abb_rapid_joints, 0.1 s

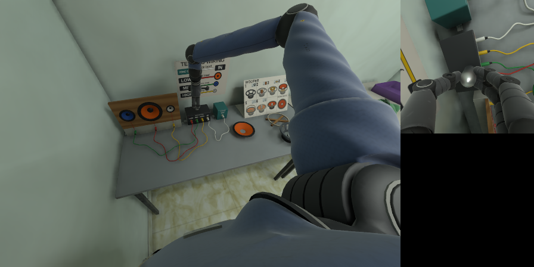R joints 107 40 -123 88 -66 3 -14, 896 -362 174, 15 -8 -98, -87 47 -18, 23, tips 0 -23 176, 15 22 178, -15 23 178. Torso joints 756. Base. Head -25 48. Camera 130 -40 770, 61 -28 -74, -42 -91 0
MoveAbsJ [106.9,39.6,-122.6,88.4,-66.1,3.3,-13.7], vmax, fine, tool0;
g_MoveTo 23.0;
Set_thumb [0.0,-22.9,176.4];
Set_index [15.2,22.2,178.2];
Set_middle [-15.2,23.1,178.1];
Set_torso [755.7];
Set_base [0.0,0.0,0.0];
Set_head [-24.7,47.6];

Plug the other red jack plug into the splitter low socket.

MoveAbsJ [107.3,40.8,-122.2,91.9,-66.7,2.1,-11.8], vmax, fine, tool0;
g_MoveTo 8.1;
Set_thumb [0.0,-13.2,173.4];
Set_index [15.2,13.4,175.4];
Set_middle [-15.2,15.3,175.9];
Set_head [-24.6,47.6];
